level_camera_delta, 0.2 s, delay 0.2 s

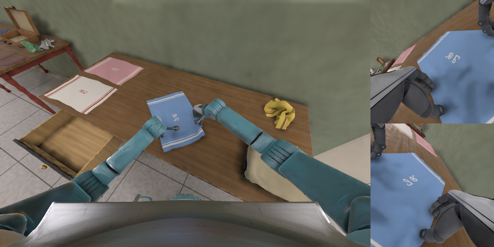R 74 586 443, 0 100 0, -36 -1 93, 43, tips 15 15 124, 21 73 125, 4 73 125. L -138 585 359, 0 100 0, 36 0 -93, 43, tips 15 -15 125, 21 -74 125, 4 -74 125. Base. Head 0 55. Camera 1401, 0 82 58, 100 0 0

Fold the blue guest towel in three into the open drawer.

R501505500500500500492t500501500i500492500m500492500 L499505500500500500485t500492499i500508500m500508500 B500500500
